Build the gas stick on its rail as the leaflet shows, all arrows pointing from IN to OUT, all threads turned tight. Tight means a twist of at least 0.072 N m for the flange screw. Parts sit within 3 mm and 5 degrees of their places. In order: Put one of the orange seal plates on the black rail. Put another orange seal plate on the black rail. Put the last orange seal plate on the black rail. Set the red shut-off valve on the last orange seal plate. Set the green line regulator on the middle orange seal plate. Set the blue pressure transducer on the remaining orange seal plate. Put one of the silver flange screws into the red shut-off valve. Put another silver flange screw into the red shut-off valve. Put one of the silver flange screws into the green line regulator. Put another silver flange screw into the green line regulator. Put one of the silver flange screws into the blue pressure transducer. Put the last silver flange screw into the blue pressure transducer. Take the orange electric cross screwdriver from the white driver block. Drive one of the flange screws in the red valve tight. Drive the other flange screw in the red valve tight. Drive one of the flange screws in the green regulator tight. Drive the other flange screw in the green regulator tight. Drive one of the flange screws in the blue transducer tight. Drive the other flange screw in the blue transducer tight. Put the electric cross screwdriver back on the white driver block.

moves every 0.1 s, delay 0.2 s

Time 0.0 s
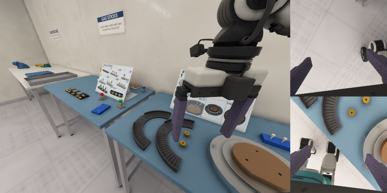C526 R533551296500600500600500508128e603498270 L366547282500600500600500508128e376494209 E495526

hold
B500500503
B501500511
B502500521
B504500532
R499500500 L499500499 B505500541
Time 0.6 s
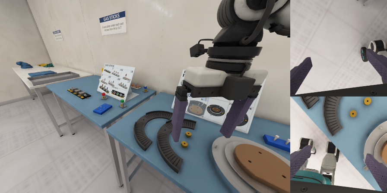C526 R533551296500600500600500508128e603498270 L366547282500600500600500508128e376494209 E495526

B505500550
B505500558
L500500499 B506501565
B508501570
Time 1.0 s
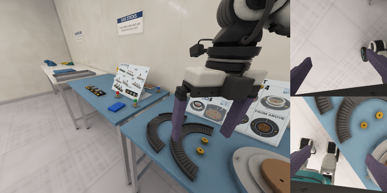C526 R533551296500600500600500508128e603497270 L366547282500600500600500508128e376494209 E495526

R499500501 B508501573
B508500576
L500500499 B508500577
B508500577
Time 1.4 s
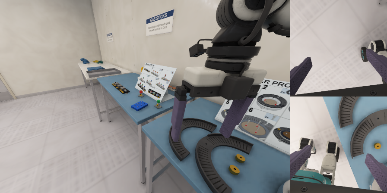C526 R533551296500600500600500508128e603497270 L366547281500600500600500508128e376494208 E495526

B507501575
B507501572
B507501567
B506500561
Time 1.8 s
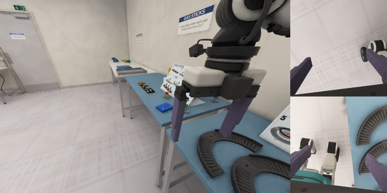C526 R533551296500600500600500508128e603497271 L366547281500600500600500508128e376494208 E495526

B505500553
L500499500 B505500545
L500500501 B504500536
R501500500 B503500526
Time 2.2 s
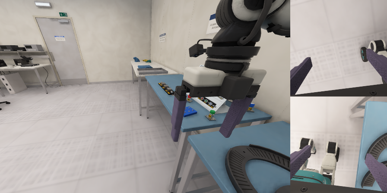C526 R533551296500600500600500508128e604497269 L366547282500600500600500508128e376494210 E495526

B502500516
R501500499 L501499501
B503500500
B509500499
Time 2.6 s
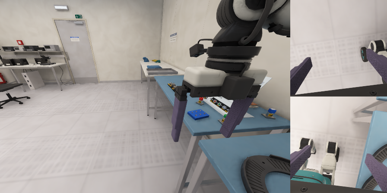C526 R533551296500600500600500508128e603498270 L366547282500600500600500508128e376494209 E495526

B517500500
B524500501
B529500500
B535500500
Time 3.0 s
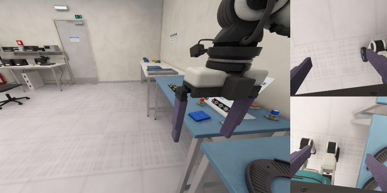C526 R533551296500600500600500508128e603498270 L366547282500600500600500508128e376494209 E495526

B540500500
B546500500
B550500500
B555500500
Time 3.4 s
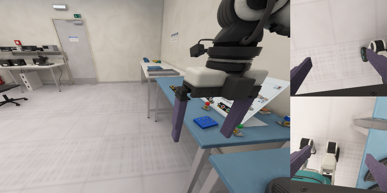C526 R533551296500600500600500508128e603498268 L366547282500600500600500508128e376494206 E495526

B559500500
B562500500
B565500500
B567500500
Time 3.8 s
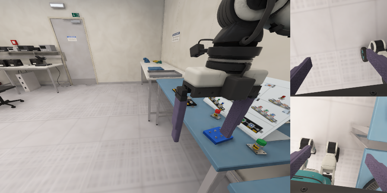C526 R533551296500600500600500508128e603498270 L366547282500600500600500508128e376494209 E495526

B569500500
B570500500
B571500500
B572500500
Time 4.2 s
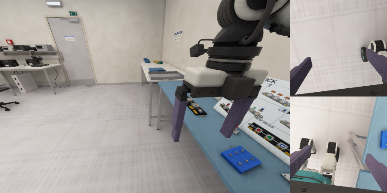C526 R533551296500600500600500508128e603498270 L366547282500600500600500508128e376494209 E495526

B571500500
B569500499
B568500499
B566500500
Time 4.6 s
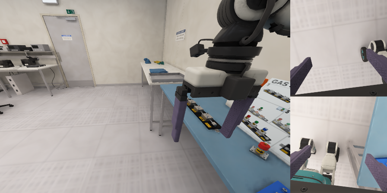C526 R533551296500600500600500508128e603498270 L366547282500600500600500508128e376494209 E495526

B563500500
B559500500
B555500500
B551500500
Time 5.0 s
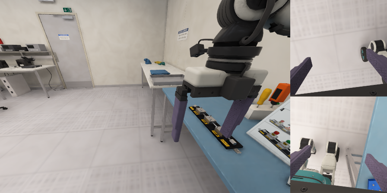C526 R533551296500600500600500508128e603498270 L366547282500600500600500508128e376494209 E495526

B547500500
B542500500
B536500500
L500500499 B530500500
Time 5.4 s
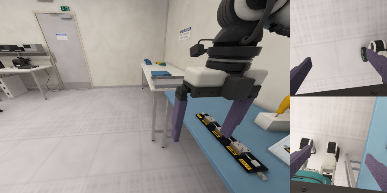C526 R533551296500600500600500508128e603498270 L366547282500600500600500508128e376494209 E495526

B524500500
B518500500
B511500500
B505500500
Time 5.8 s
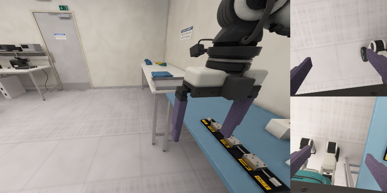C526 R533551296500600500600500508128e603498270 L366547282500600500600500508128e376494209 E495526

B502500496
B504500487
B508500475
L501500502 B511500464
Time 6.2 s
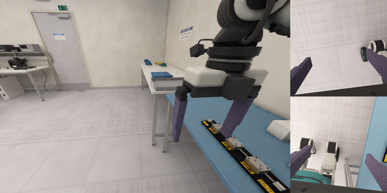C526 R533551296500600500600500508128e603498271 L366547282500600500600500508128e376494208 E495526

R501500501 B514499454
R501500500 B516499446
L501500501 B519499439
B520499432
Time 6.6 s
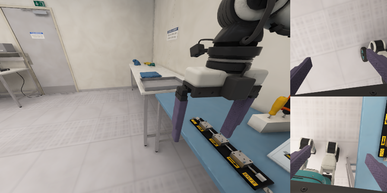C526 R534551296500600500600500508128e603498270 L366547282500600500600500508128e376494209 E495526

R501500500 B521499427
B522498425
B523498424
L500500501 B523499424
